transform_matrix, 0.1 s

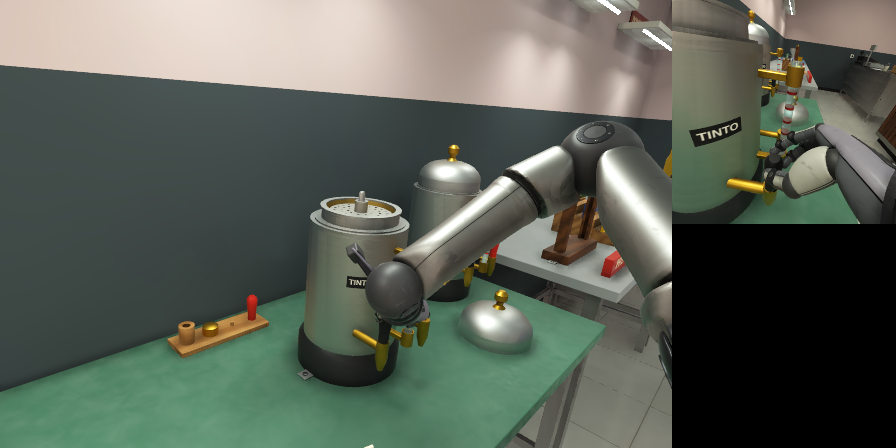R 426 -395 174, 54 -36 -76, -54 -84 1, 15, tips 16 25 104, 24 53 106, 2 52 104, -9 36 47. Base. Camera 228 225 525, 43 -86 -29, -88 -47 7
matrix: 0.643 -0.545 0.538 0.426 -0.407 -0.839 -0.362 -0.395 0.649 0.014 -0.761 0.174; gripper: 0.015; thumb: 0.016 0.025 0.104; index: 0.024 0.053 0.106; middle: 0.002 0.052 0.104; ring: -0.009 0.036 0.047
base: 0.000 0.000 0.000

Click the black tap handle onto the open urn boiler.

matrix: 0.654 -0.546 0.524 0.425 -0.417 -0.838 -0.352 -0.397 0.631 0.011 -0.776 0.167; gripper: 0.000; thumb: 0.016 0.058 0.087; index: 0.016 0.031 0.097; middle: 0.004 0.037 0.097
